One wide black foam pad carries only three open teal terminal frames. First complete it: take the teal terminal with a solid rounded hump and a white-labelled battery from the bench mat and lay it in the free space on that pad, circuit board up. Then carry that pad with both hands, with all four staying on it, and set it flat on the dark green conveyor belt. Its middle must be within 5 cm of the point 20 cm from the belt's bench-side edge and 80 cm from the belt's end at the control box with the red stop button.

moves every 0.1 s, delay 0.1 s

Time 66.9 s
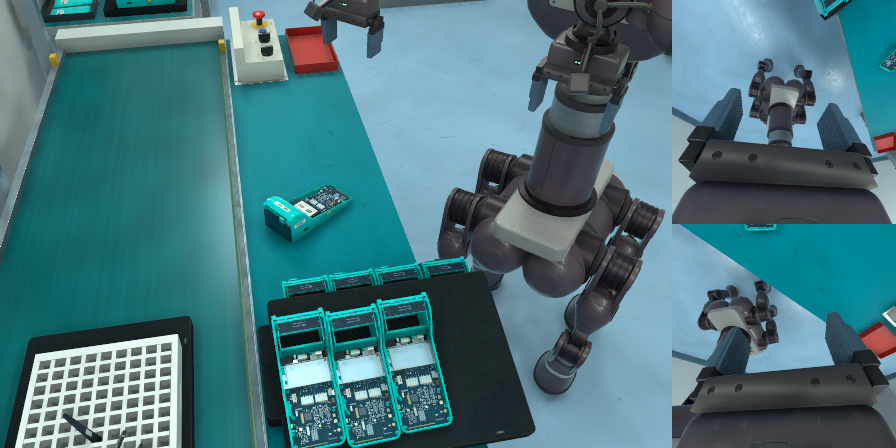C542 R506638535500600500417500556094e507548610 L585621444500600500417500556094e667576414

hold
R499501498498500500500
R498501494495500499500
R496501491492500499500
R495500490489500499500
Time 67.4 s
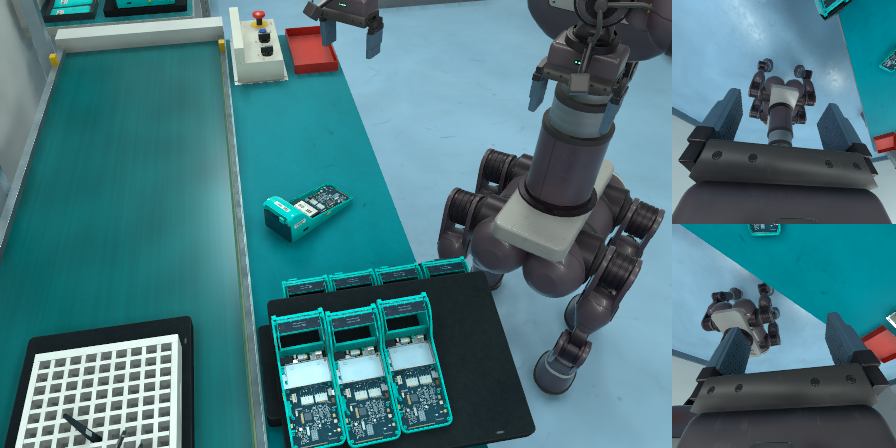C542 R505639533501600493417504556094e507551612 L585621444500600500417500556094e667576414

R495500490487500499500
R493502486485501498500
R489503479484502499500e500500498
R487504475489502500500e506454468
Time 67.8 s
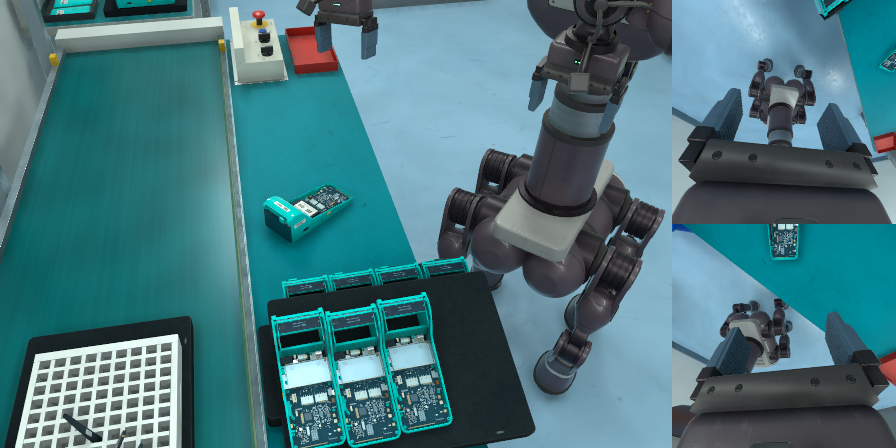C542 R502639527503596473418518555094e505562619 L585621444500600500417500556094e667576414

R488504475495502502500e507444450
R488507476498502501500e504458447
R485509473500503502500e501473446
R483512468503504502500e500483438
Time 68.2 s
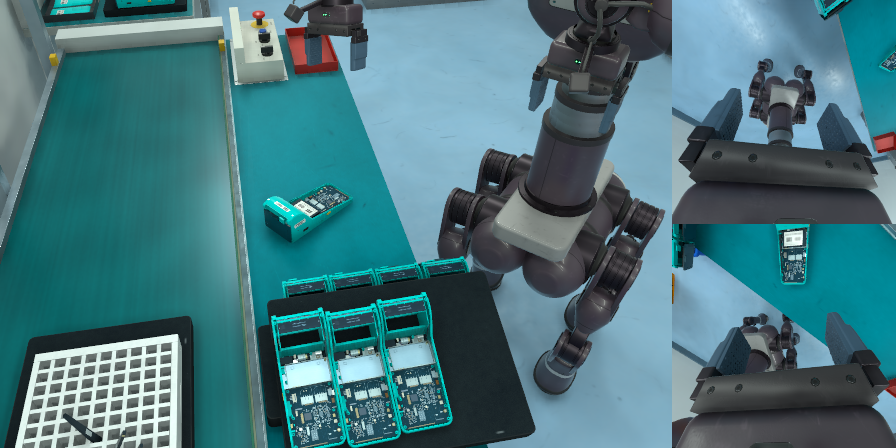C542 R497642517500595469420518557094e506545599 L585621444500600500417500556094e667576414

R482515462506504502500e500490431
R480518459508505503500e497503436
R480520460510505503500e494516444
R483520466510505502500e494522452
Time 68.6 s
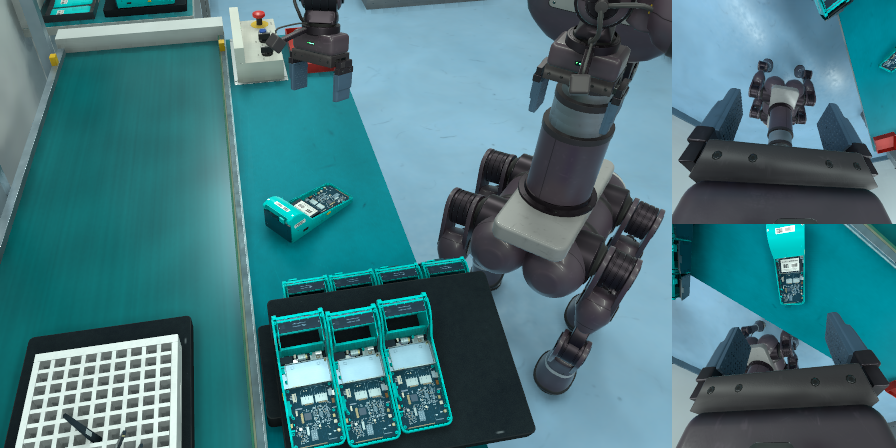C542 R489649501495598480423509563094e505545573 L585621444500600500417500556094e667576414

R487518472509504502500e492527467 Le500501500
R492514480507503502500e491527483
R494510489504503501500e492522494
R497506496502502501500e495513499
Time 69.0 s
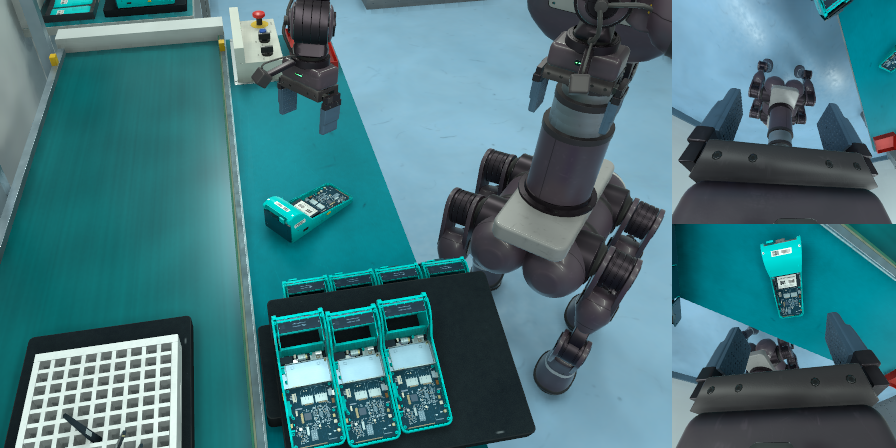C542 R485655492492599490427501568094e502556563 L585621444500600500417500556094e667577414

hold
R501501501
hold
hold
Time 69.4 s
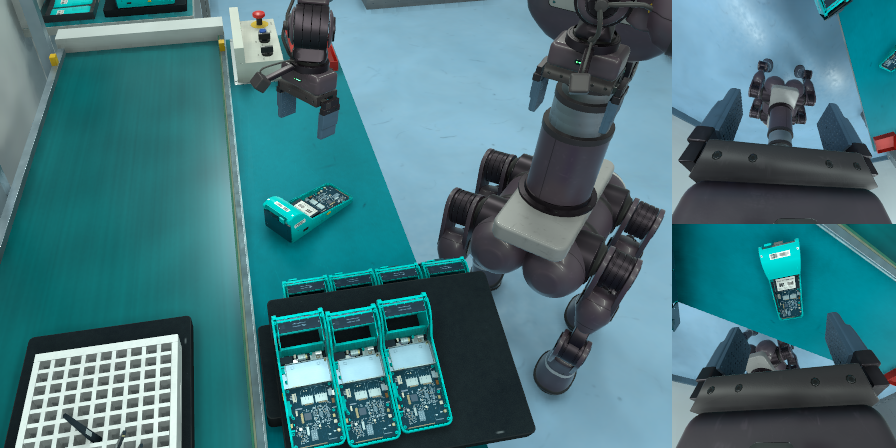C542 R485656491491599491427500568094e501557563 L585621444500600500417500556094e667577414

hold
hold
hold
R500500500
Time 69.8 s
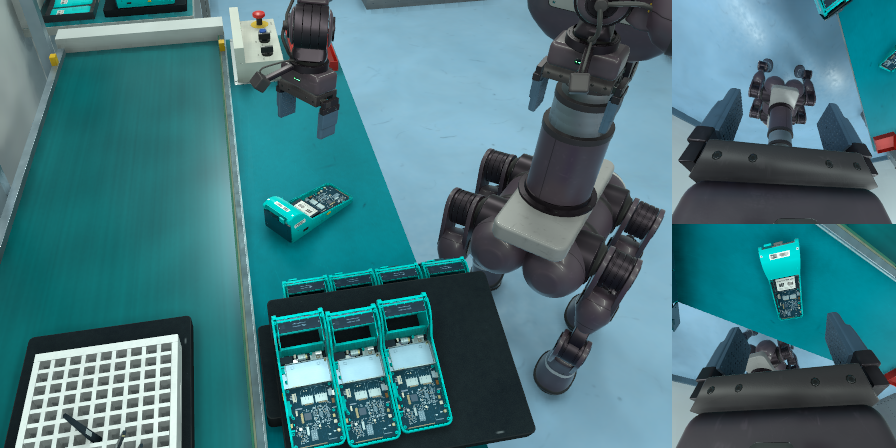C542 R485656491491599491427500568094e501557563 L585621444500600500417500556094e667576414

hold
hold
hold
R500502500 L500502500
R500508500501500499500e499504496 L499508499e498514496
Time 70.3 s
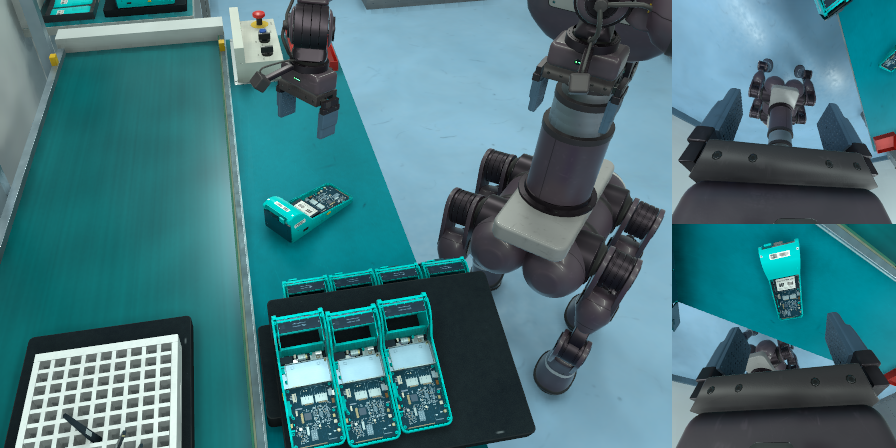C542 R485656491491599491427500568094e501557563 L585621444500600500417500556094e667577414

R500517500e497510493 L499516499501500499500e495529492
R500526500e494516492 L499525498e493540488
R499529499501500500500e492519492 L499529498501500499500e493543486
R500530501e490521492 L500530500e493545485
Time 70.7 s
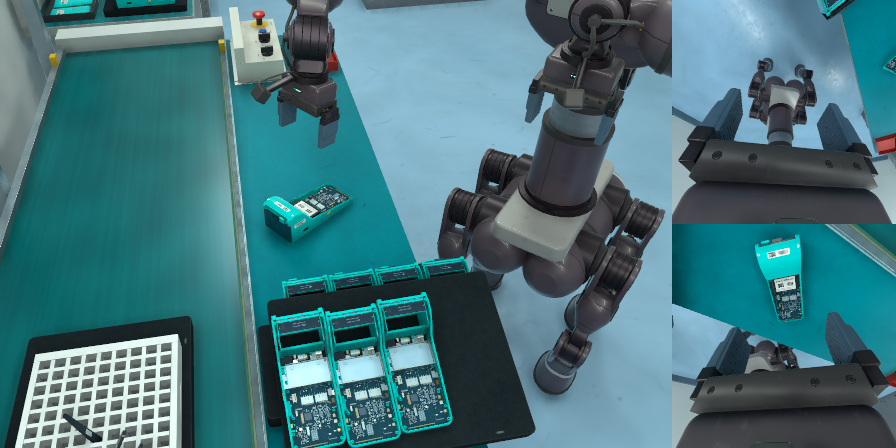C542 R485664491492599492427500568094e499563560 L585629443501600501417500556094e664591410

R500526500e490520495 L500526500e492540486
R500523500500500499500e490519497 L499523499e492535486
R500521500e489519498 L499521499500500500500e492532486
R500521500e489520499 L500521500e491533486
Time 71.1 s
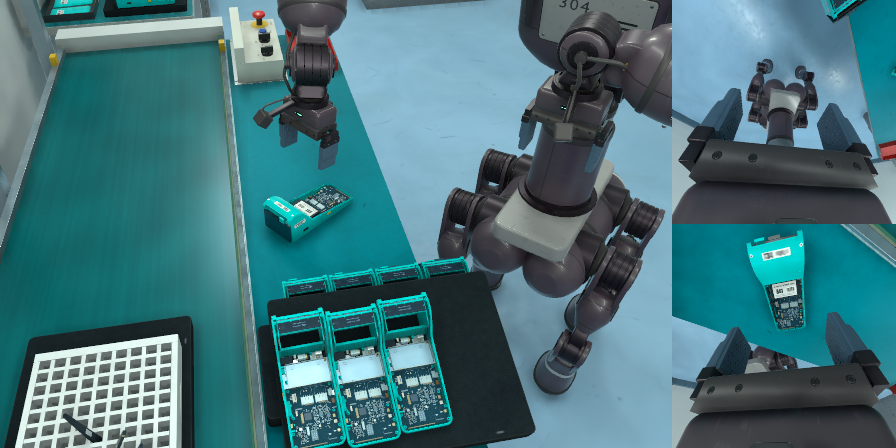C542 R485676492493600493427500568094e495571558 L584641443501600502417500556094e661607404

R500520500e488520500 L500520500e490533486
R500520500e488520501 L500520500e489533486
R500519500e488521502 L501519501e489532486
R500518500e488522504 L501518501e488531486
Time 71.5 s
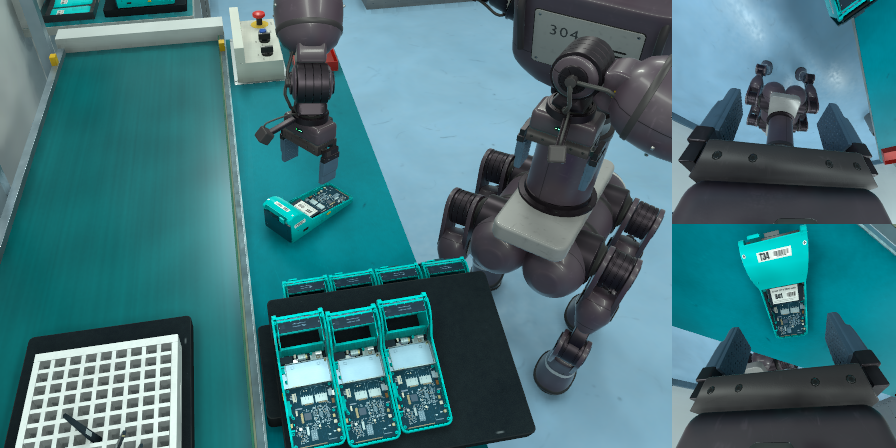C542 R485684492493600493427500568094e490580558 L585649443501600502417500556094e657621398

R500515500e488522507 L500516501e487530486
R500511500499500501500e488523512 L501511501499500501500e485528486
R500504499498500501500e491518514 L501504501498500501500e487520489
R501498499 L501499501
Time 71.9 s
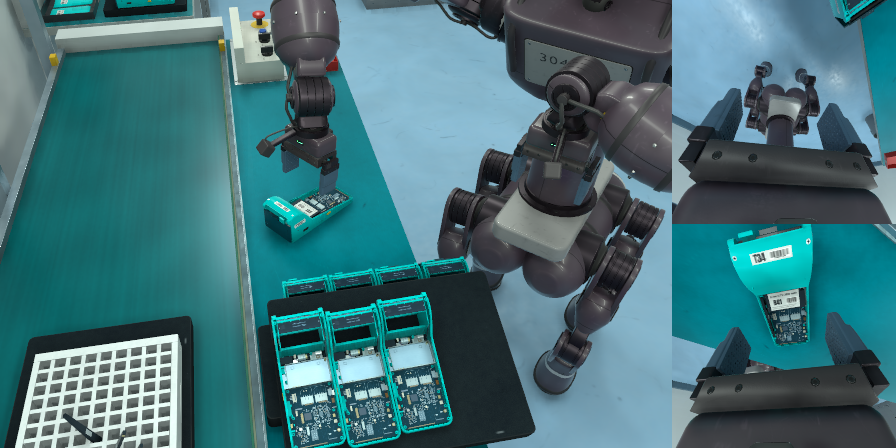C542 R485690492492599492427500568094e485589563 L585655444500600501417500556094e651632392

L500497502
hold
R500504501501500500500
hold
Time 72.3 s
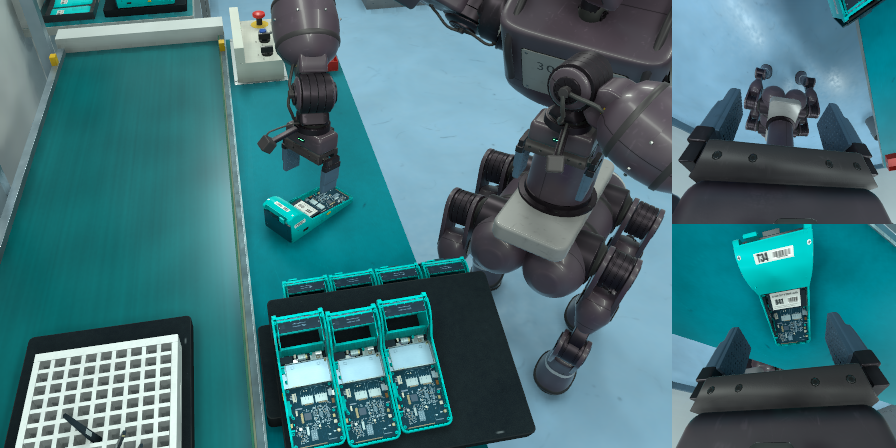C542 R485688492492599491427500568094e485589564 L585654444500600500417500556094e651632392

R499502499499500501500 L500500500
R499503498498500502500
R497512497498501502500
R497525497497501503500
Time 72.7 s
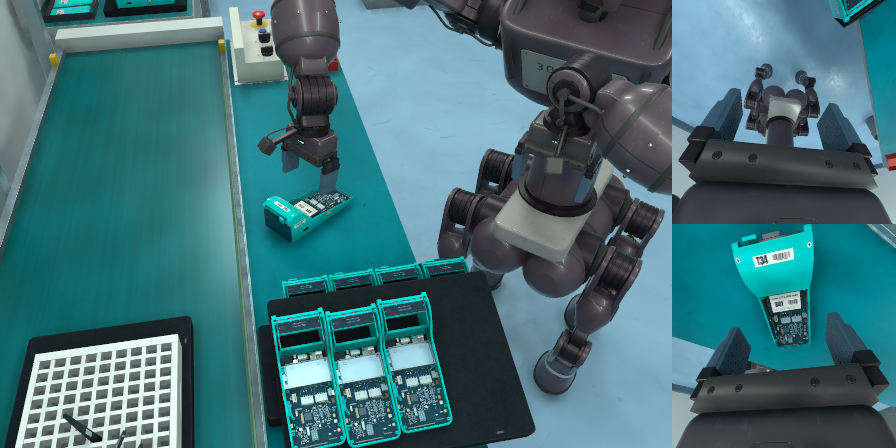C542 R484689491490599489427500568094e485589562 L585654444500600500417500556094e651632392

R498533499497501503500
R499534500
R499529500
R500522500e498510485
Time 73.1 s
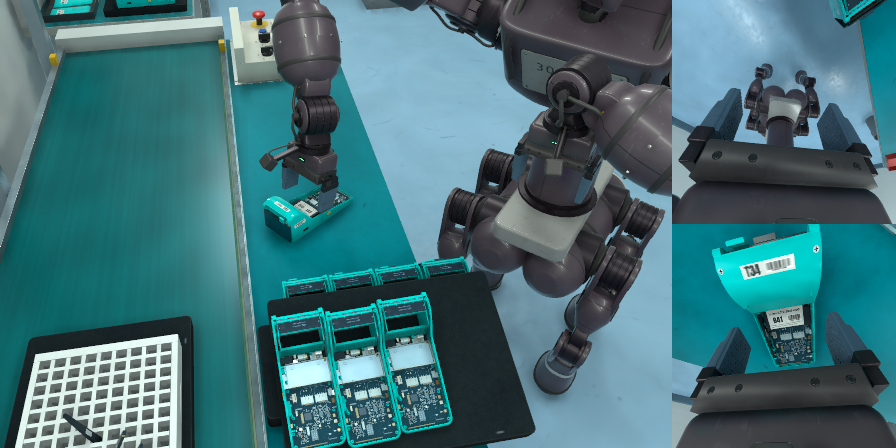C542 R483702490487598487428500569094e485591552 L585654444500600500417500556094e651632392

R501514500e497510495
R501507500e497509500
R500504500e497506504
Re498504503
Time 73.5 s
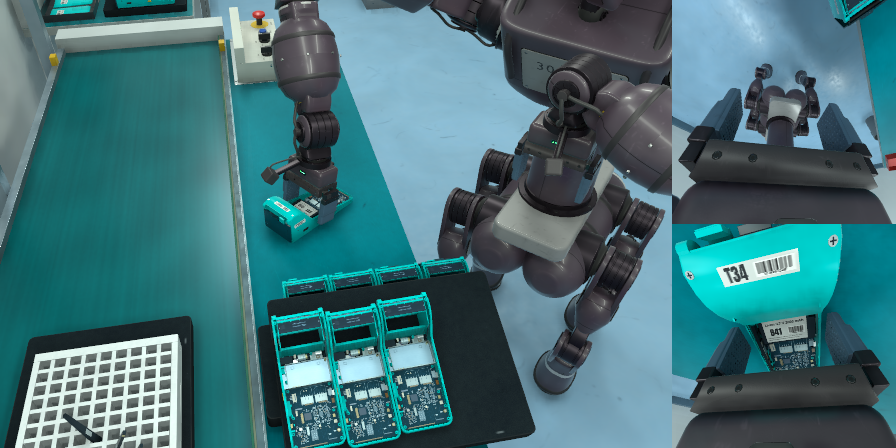C542 R484707490487598487428500569094e483595551 L585654444500600500417500556094e651632392

hold
hold
hold
hold
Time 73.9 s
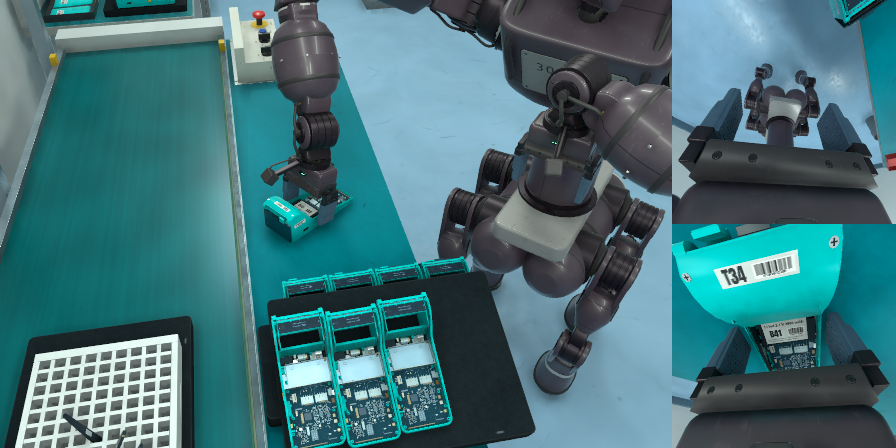C542 R483708490487598486428500569094e483595551 L585654444500600500417500556094e651632392

hold
R500501500
hold
R499501499
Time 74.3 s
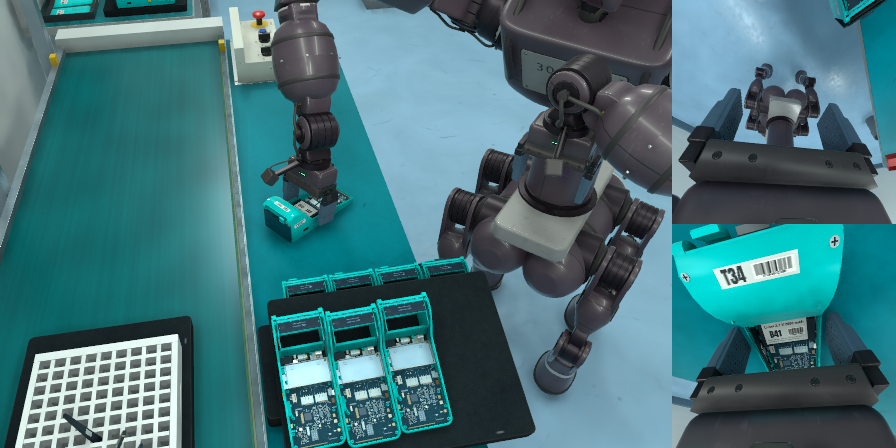C542 R483708490487598486428500569094e483595551 L585654444500600500417500556094e651632392

hold
hold
R498503498
R496506496
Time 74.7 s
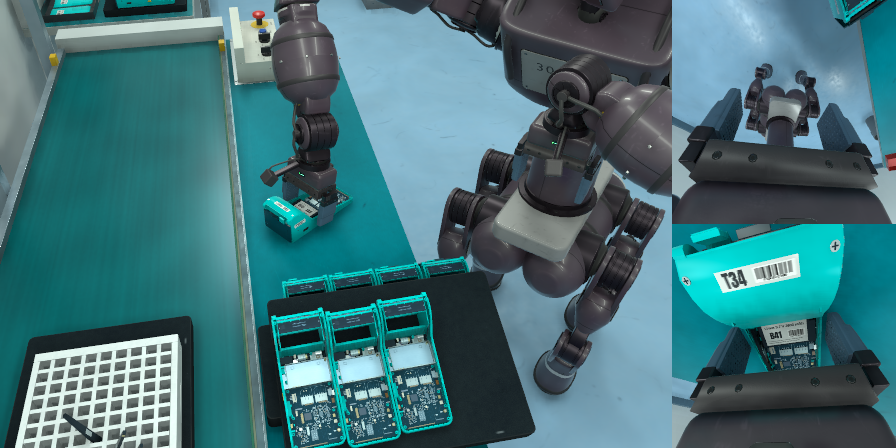C542 R483709489487598487428500569094e483596550 L585654444500600500417500556094e651632392

R497505497
R499502499
hold
hold
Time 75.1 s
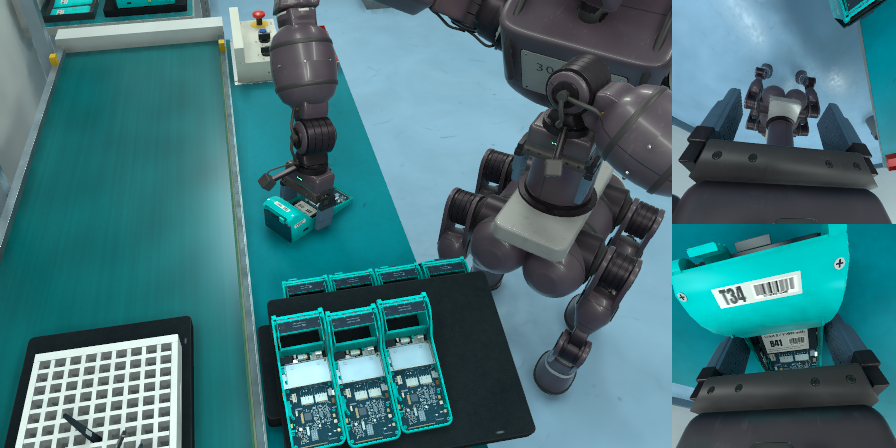C542 R482710489487598486428500569094e483596549 L585654444500600500417500556094e651632392

R500500500500500500460 L499503495498502503462e506497499
R500500500500500500460 L499507489495505505500e513493498
R500500500500500500460 L498511478491509509500e524492497
L496515468489513513500e533498498
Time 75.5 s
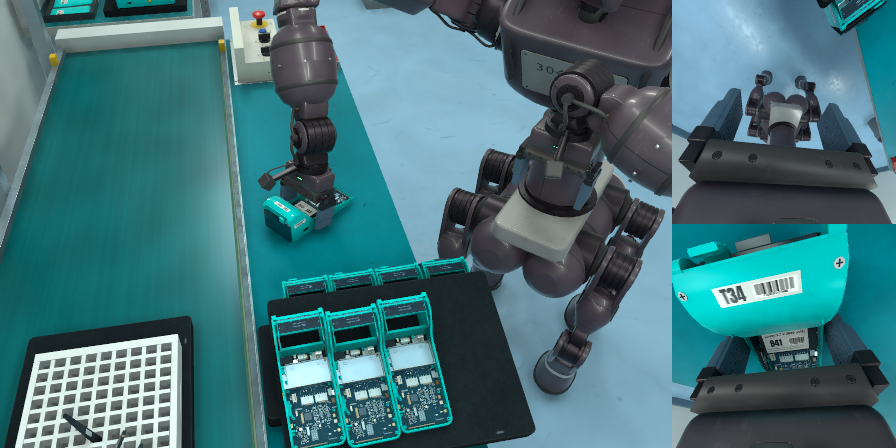C542 R482710489487598486428500569094e483596549 L584656439493600493422498562094e656630392

L495520458487516515500e542506499
R500500500500500500460 L494521453486518516500e546512501
R500498499500500500490 L494521451485519516500e548517504
R500494500500500500490 L495521451484520515500
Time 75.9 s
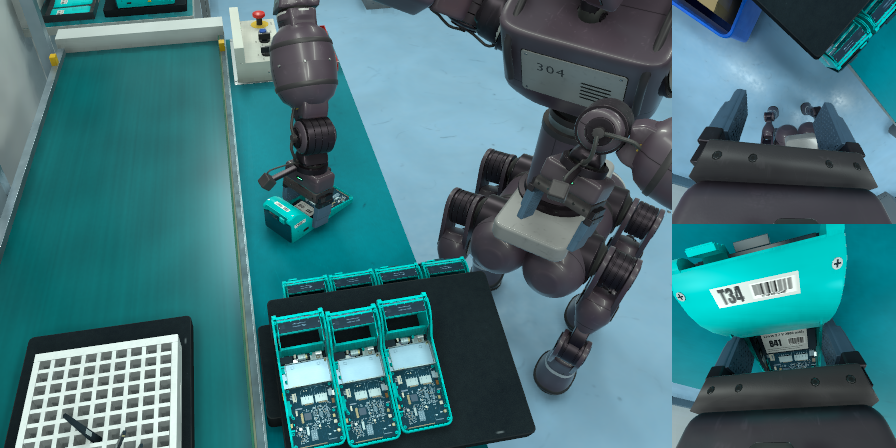C542 R482710489487598487428500569079e483596549 L582665421468593480440497580068e674634392

R500489500499500500490 L496522451484521514500
R501484501 L496522453483521513500
R502479502 L497523456483521511500
R502474502 L497523459482521510500
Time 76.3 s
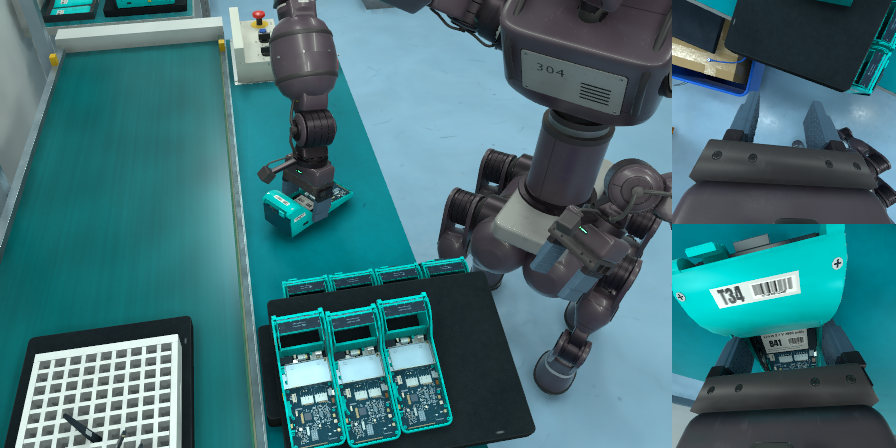C542 R482704489487598486428500569079e483594554 L580674401446579472466510594056e690638396

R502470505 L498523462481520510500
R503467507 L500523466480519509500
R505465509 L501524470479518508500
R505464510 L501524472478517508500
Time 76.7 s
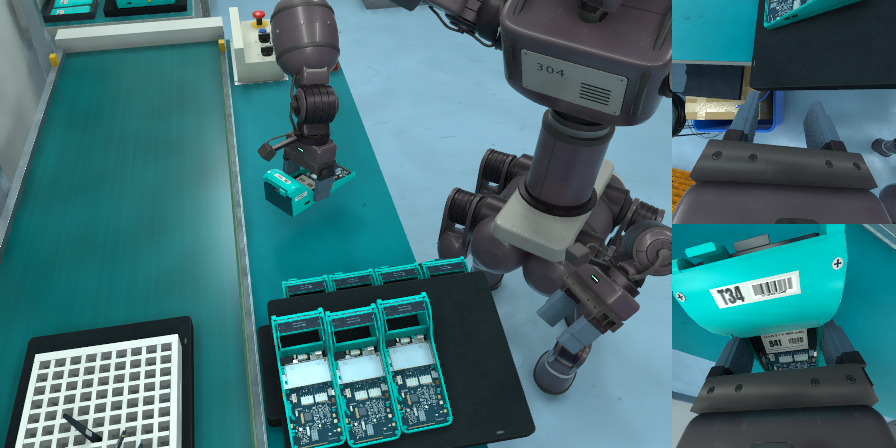C542 R484690492487598486428500569079e484592567 L580684387429563470491534593056e699641399

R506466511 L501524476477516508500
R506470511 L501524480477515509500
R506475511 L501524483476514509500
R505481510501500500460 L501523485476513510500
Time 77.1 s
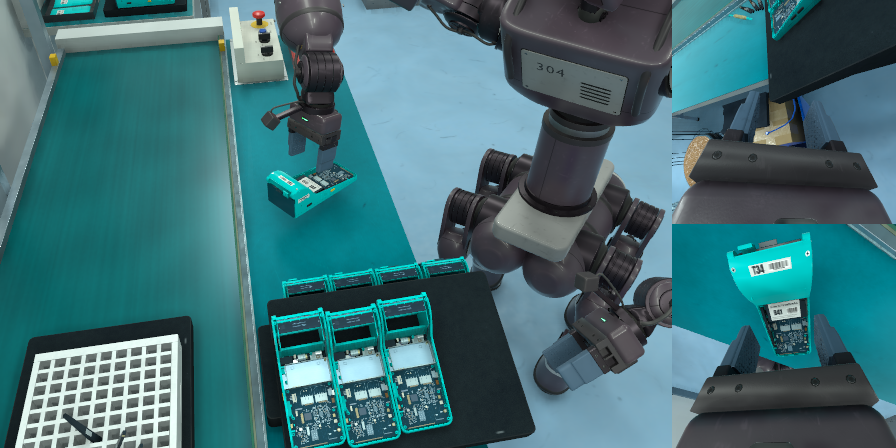C542 R486676497487598486428500569069e484597582 L580695377414541469505567574056e703651403

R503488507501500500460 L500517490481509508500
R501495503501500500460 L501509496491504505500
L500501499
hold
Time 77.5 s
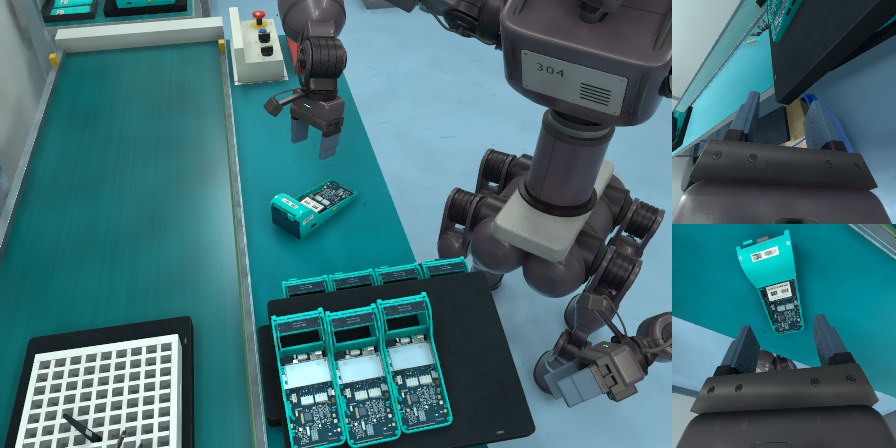C542 R487674499487598487428500569059e485599586 L581698376410532470505576565056e705661407

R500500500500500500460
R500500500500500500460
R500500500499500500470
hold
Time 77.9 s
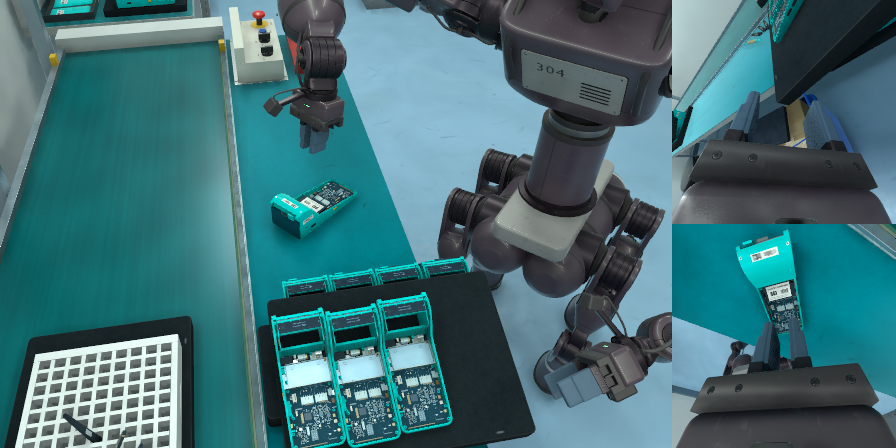C542 R487674499487598486428500569001e485600586 L581698375410532470505576565056e705661407

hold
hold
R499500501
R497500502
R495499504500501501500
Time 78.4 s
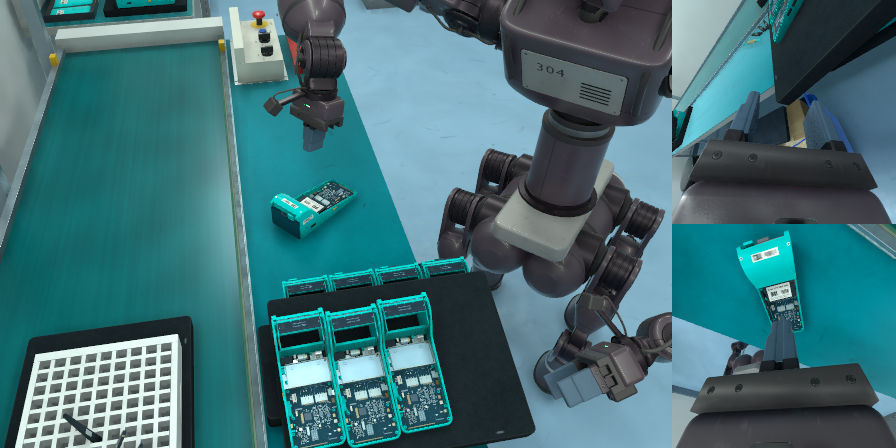C542 R486674499487598486428500569000e485600587 L581698376410532470505576565056e705661407

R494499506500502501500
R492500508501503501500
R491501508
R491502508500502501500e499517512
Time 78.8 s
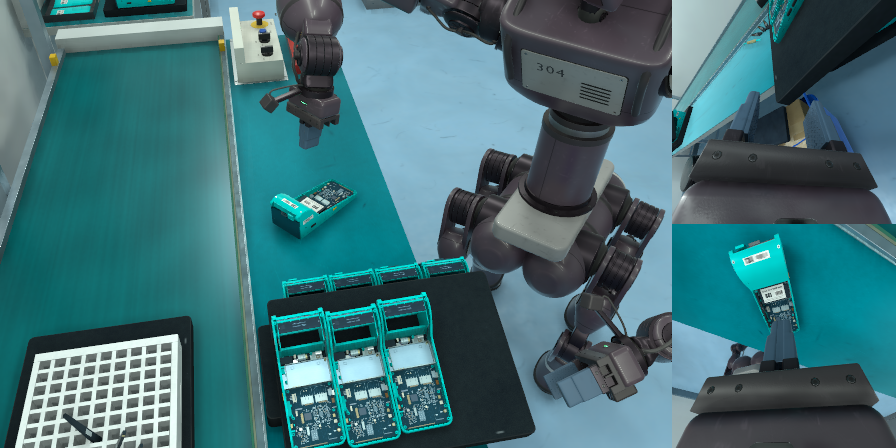C542 R484674502485598487430499571000e485604591 L581698376410532470505576565056e705661407

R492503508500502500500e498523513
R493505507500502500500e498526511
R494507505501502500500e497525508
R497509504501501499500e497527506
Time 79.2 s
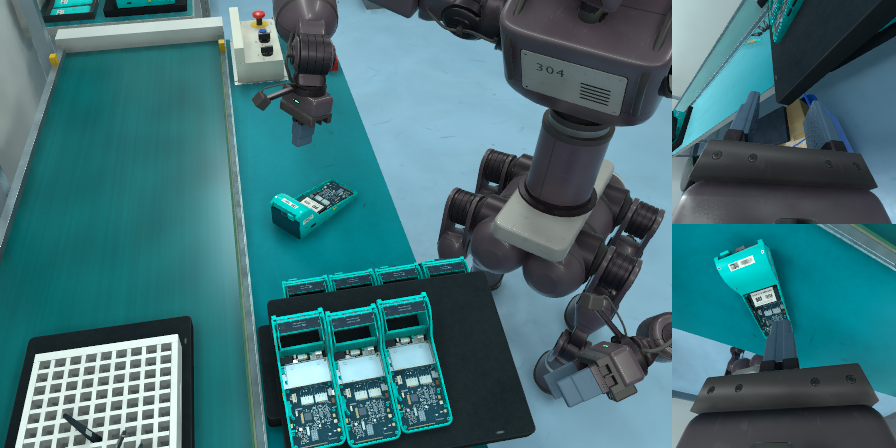C542 R480675505485598487432499573000e484614596 L581698376410532470505576565056e705661407

R499509501e498531504
R501510498501500498500e497533500
R504511495501499498500e496533496
R506510492501498498500e496530492
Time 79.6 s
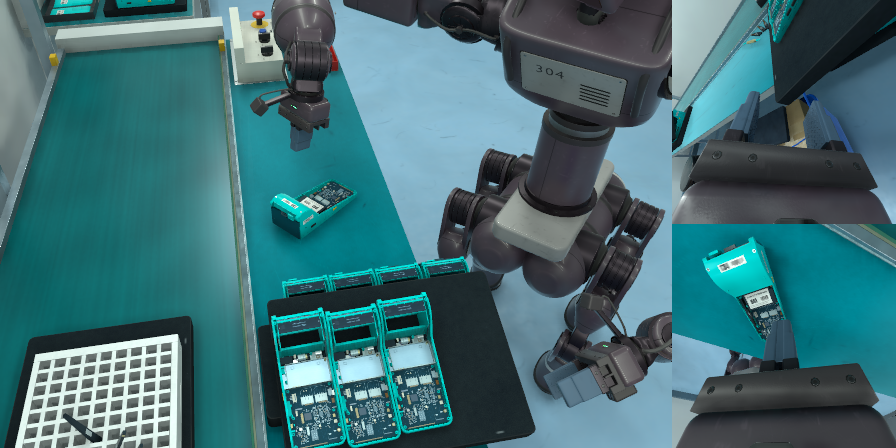C542 R480679505487599489432499574000e483627596 L581698375410532470505576565056e705661407

R508511491501497498500e496529490
R508509488501496499500e496527488
R509508488501496499500e496524487
R509506488501496499500e497522486
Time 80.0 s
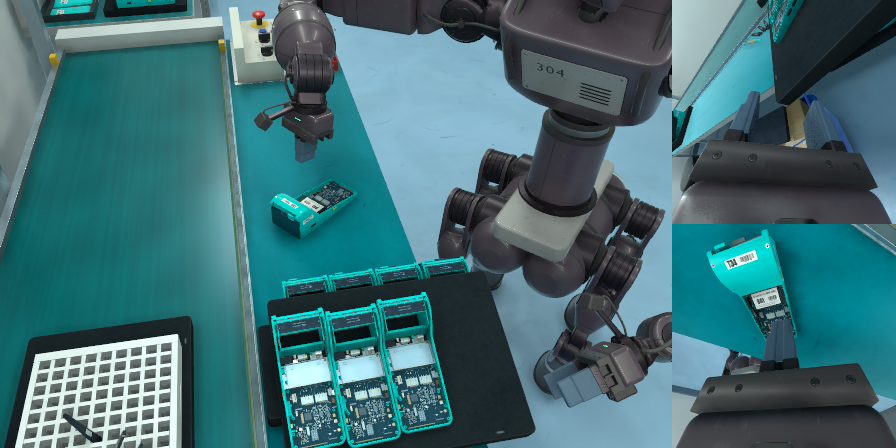C542 R483684501490599490429500570000e481638591 L581698375410532470505576565056e705662407

R509505488501496499500e497519486
R508504489500497499500e498515488
R506504492500498499500e499512490
R504502494500498500500
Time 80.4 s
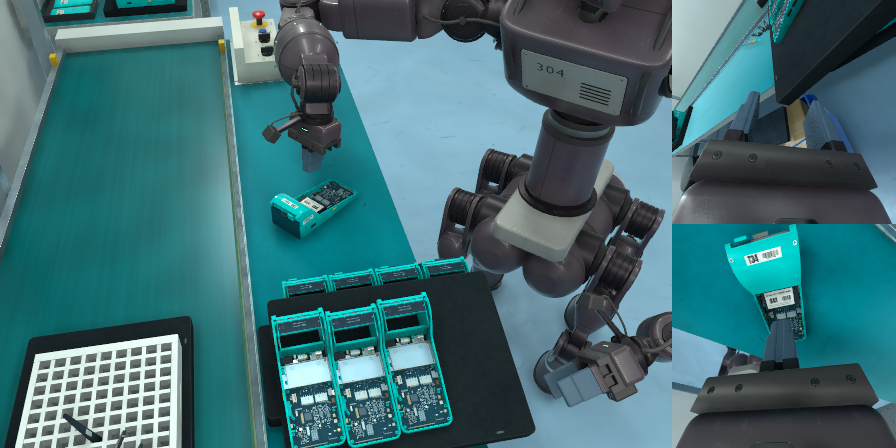C542 R487686496492599490425500567000e480645586 L581698375410532470505576565056e705661407

R503501497
hold
hold
hold
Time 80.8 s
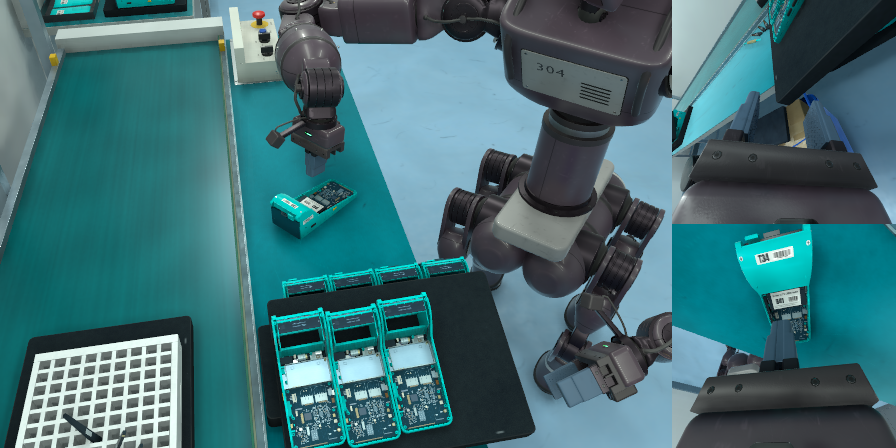C542 R488686495492599490425500566000e480646585 L581698376410532470505576565056e705661407

hold
R500500500500500500540
R500500500500500500540 L500501499498501501500
R500500500500500500540 L500502498497501502500
R500500500500500500540 L499504497494503503500
R500500500500500500540 L498505496491504505500
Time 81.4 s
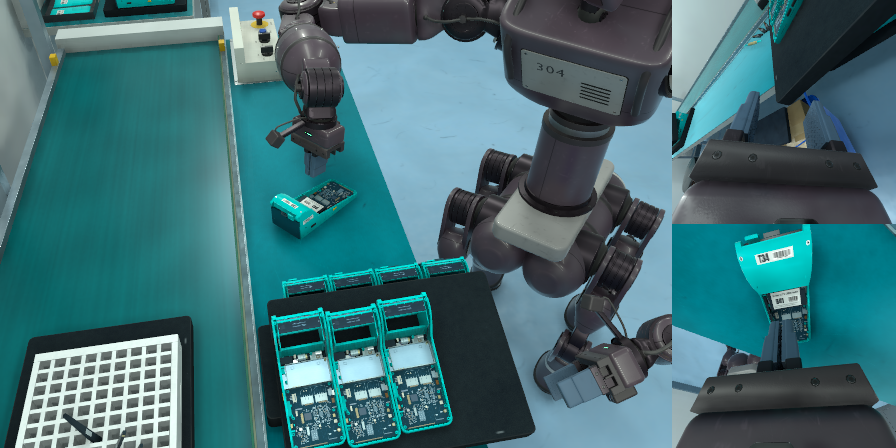C542 R488686495492599490425500566024e480646585 L580699375409528471504579562056e705665408

R500500500500500500540 L498508494489505506500
R500500499500500500540 L499509493487505507500
R498501498500500500540 L498509492486506508500
R497503497499500500527 L498511494487506507500
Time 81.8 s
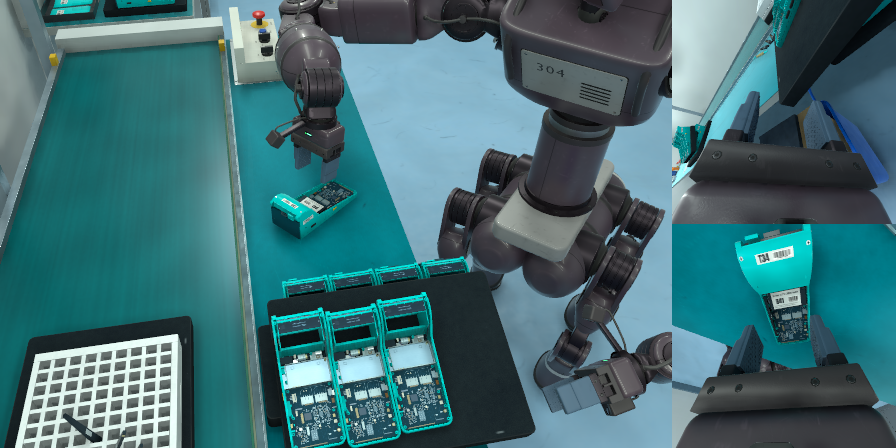C542 R488686495492599490425500566074e480646585 L580702373405516474501587549056e703678415

R496508496498500501500 L498509493488505507500
R496513497498500503500 L497508494489504506500
R497520498498500503500 L497508495491504505500
R497524497497500502500 L496507495494503504500
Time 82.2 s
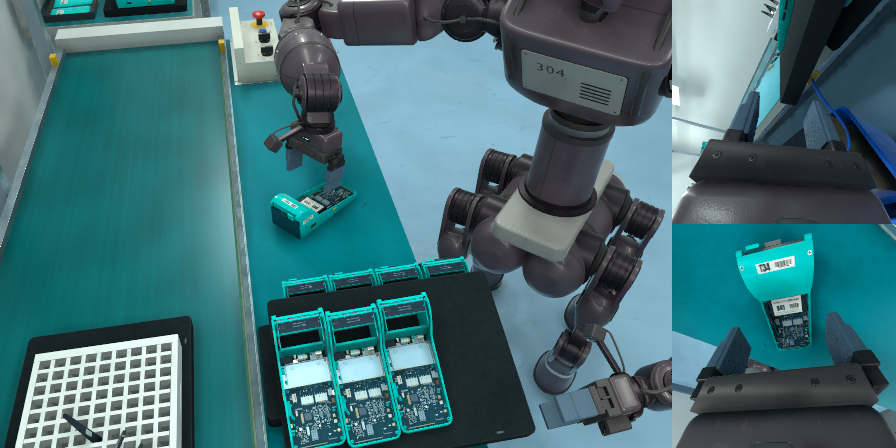C542 R486690493489599488424499566094e481649585 L579706370402504479496594533056e698688421

R498529498 L496506496496502502500
R499531499 L495503496
R500529500 L497502498
R500524500
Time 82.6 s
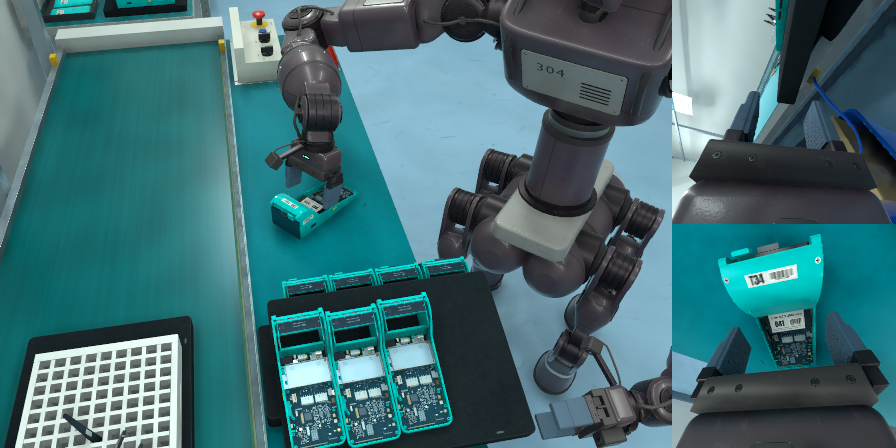C542 R485702492488598486425500566094e483656585 L577708368402500482495596529056e695690421

R500517500
R500511500
R500507500
R501504500 L500500500
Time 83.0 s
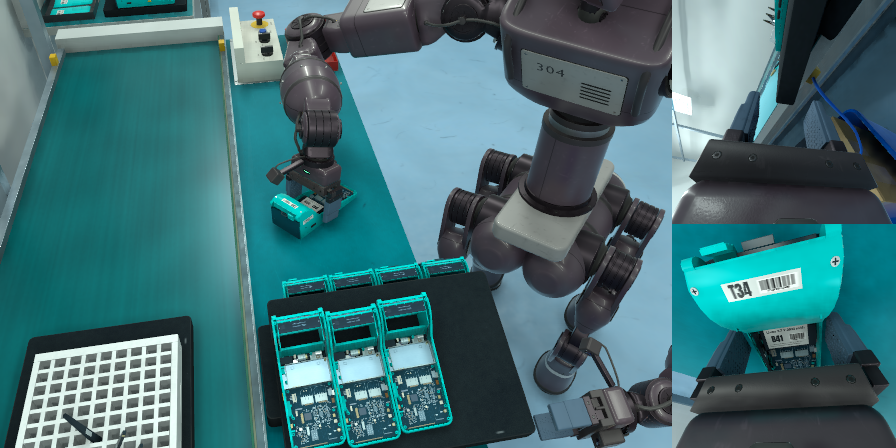C542 R485709492488598486425500566094e484659585 L577708368402500482495596529056e695690421

R500502500
hold
hold
hold
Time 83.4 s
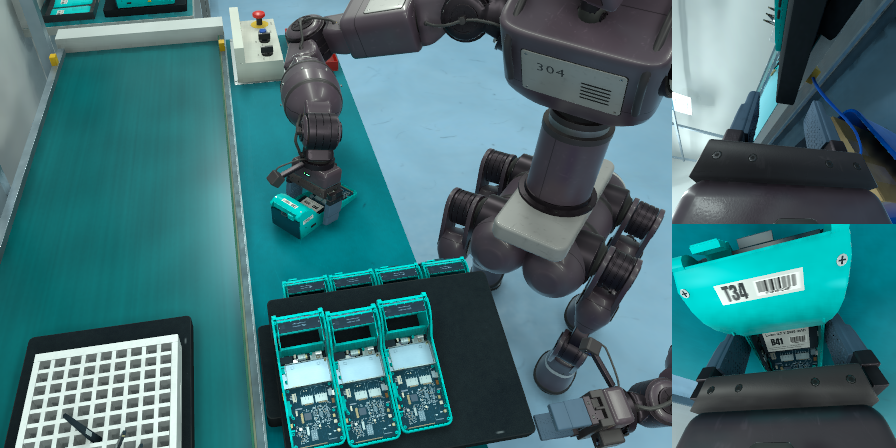C542 R485709492488598486425500566094e484659585 L577708368402500482495596529056e695690421

hold
hold
R500499500
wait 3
R500500500500499500460
R500500500500499500460
R500500500500500500460
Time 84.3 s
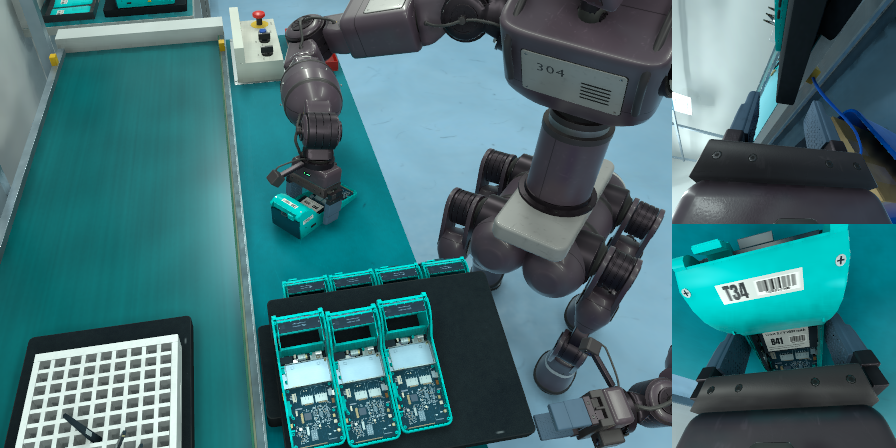C542 R485709492488598486424500565094e484659585 L577708368402500482495596529056e695690421

hold
R501500500500500500460
R501500500500500500490
R501500500500500500490
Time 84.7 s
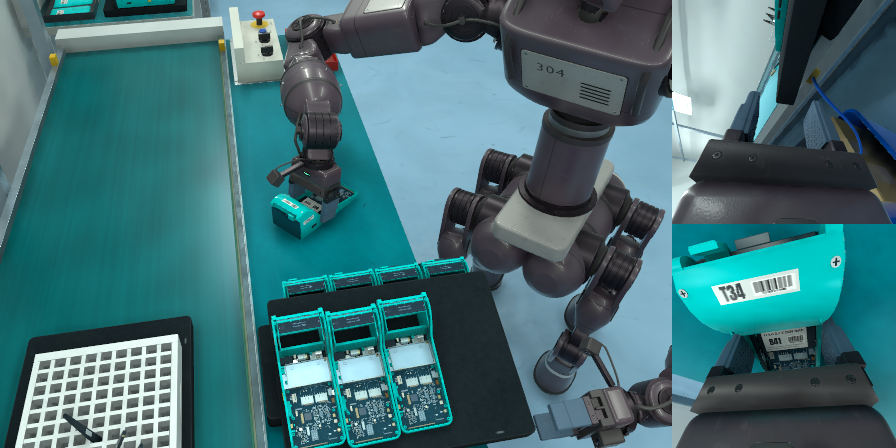C542 R485709492488598486424500565078e484659585 L577708368402500482495596529056e695690421

R500500500500500500490
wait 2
R501497500
R502491498
R506482494
R513473489
